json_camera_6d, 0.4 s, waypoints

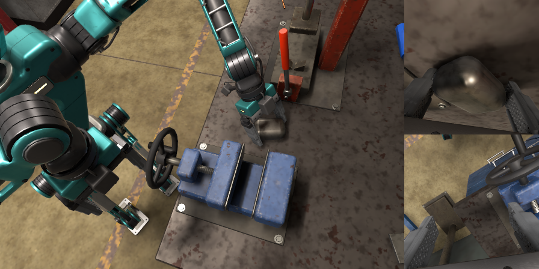R -154 88 473, 13 45 89, 63 -73 27, 94. L 182 -15 726, 45 69 56, 72 -66 22, 88. Camera 680, -13 -45 -89
{"right": {"position": [-0.154, 0.088, 0.473], "rotation": [-0.766, -0.523, 0.375, 0.630, -0.726, 0.275], "gripper": 0.094}, "left": {"position": [0.182, -0.015, 0.726], "rotation": [-0.523, -0.305, 0.796, 0.722, -0.655, 0.223], "gripper": 0.088}}

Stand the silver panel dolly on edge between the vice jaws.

{"right": {"position": [-0.154, 0.088, 0.473], "rotation": [-0.766, -0.523, 0.375, 0.630, -0.726, 0.275], "gripper": 0.094}, "left": {"position": [0.170, -0.019, 0.725], "rotation": [-0.515, -0.312, 0.798, 0.730, -0.648, 0.218], "gripper": 0.064}}
